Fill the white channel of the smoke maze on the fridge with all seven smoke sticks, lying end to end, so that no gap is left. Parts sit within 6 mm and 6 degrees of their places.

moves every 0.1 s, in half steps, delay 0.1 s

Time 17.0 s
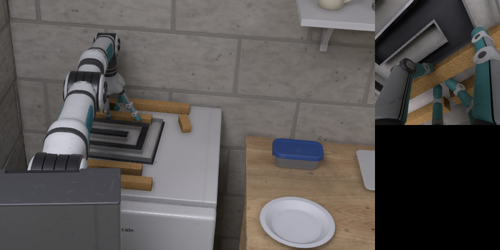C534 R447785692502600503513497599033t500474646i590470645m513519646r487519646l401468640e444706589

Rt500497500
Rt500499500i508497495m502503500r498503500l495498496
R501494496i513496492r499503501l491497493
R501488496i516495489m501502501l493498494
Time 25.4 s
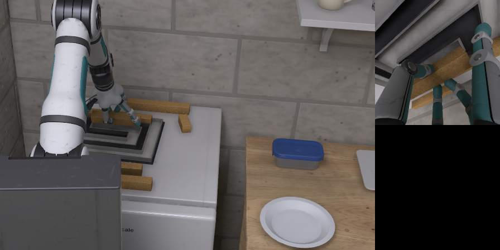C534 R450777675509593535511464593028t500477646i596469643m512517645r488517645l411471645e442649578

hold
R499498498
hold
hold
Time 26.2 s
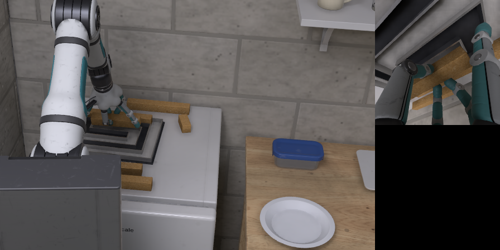C534 R450779675511593534512465593028t500476647i596469643m512517646r488517646l411471645e442651579

R501510496m503487496r498487495
R499504496
R496500495500498500500
R495500497494498500500
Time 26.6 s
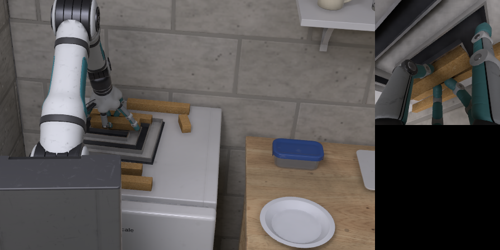C534 R449781675511593534512465593028t500476647i596469642m513517646r488517646l411471645e442652580

R499500504480500502500
R503506510471502506500
R505510509471502508500r497488495
R504510505480500510500
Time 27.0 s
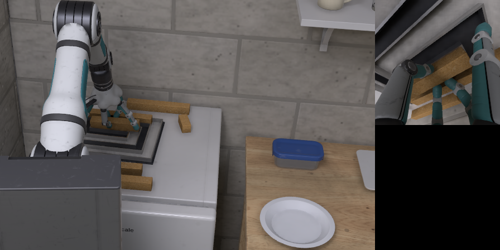C534 R449782676509598519513480597028t500476647i596469642m513517646r487517646l411471645e442656583

R504510501490500509500
R506510498498500507500
R504506499
hold
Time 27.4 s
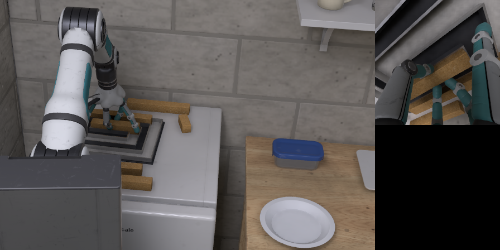C534 R450785676504599512513487598029t500476647i596469642m514517646r487517645l411471645e444662587

R501498498t500520489r496488496
hold
R501498498t500513493i502499499m499493497r500494498
Rt500503499i501500500m500498500r500498500
Rt500499500m501500500r500501500
Rm501500500
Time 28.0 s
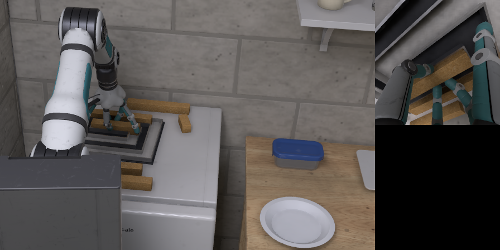C534 R450785676504599512513487598029t500476647i597468642m513518647r487518646l411471645e444662587

Rt500500499m501500499r499500499
Rt500500499m501501500r498500500
Rt500497500i503499498m504504500r497503500l497499499
Rt500495500i507498495m505506500r495506501l488496493
Ri511496492m504505500l487496492
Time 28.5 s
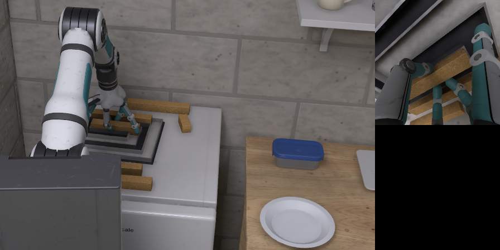C534 R450785676504599512513487598034t500473647i595469643m515519647r486519646l410471645e444662587

Rt500498500i509497493m501503500r498503501l487496492
R501496498i512496490l488496491
R501488498t500501500l490496492
R504476499502500501500i508498493l495498496
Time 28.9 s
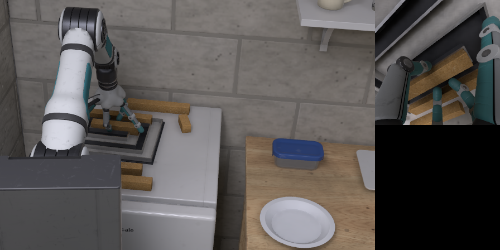C534 R450785676504599512513487598045t500469647i605466636m518524647r482524647l394466635e444662587

R510464506506500500500
R520458513513500501500l497499497
R531462522523500500500i501499499
R541468528531498498500
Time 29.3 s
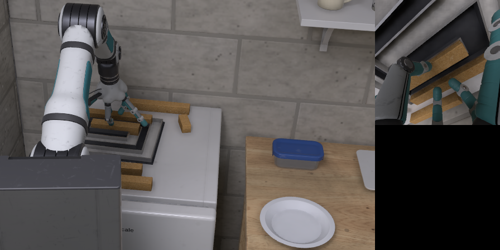C534 R452779678503598517513482598044t500470647i612464630m518524647r482524647l389464631e445658584

R552474535534498495500
R559476541532500495500
R569478551525500493500
R577480559517500493500
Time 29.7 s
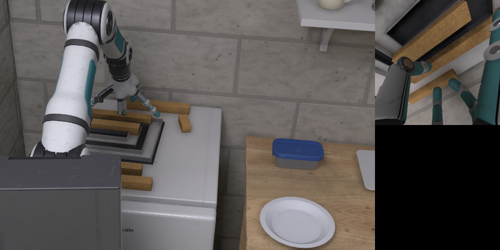C534 R462773687505592539512460591044t500470647i613463629m518524647r482524647l388463629e449654581

R580484563509500493500
R575488560502500493500
R564494550
R550500538501500498500
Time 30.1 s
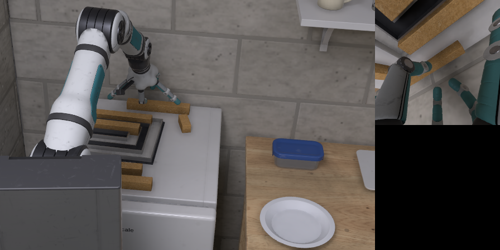C534 R478770701509588546509453588044t500470647i613463629m518524647r482524647l388463629e455663586

R533506522
R518506512
R507502504
hold
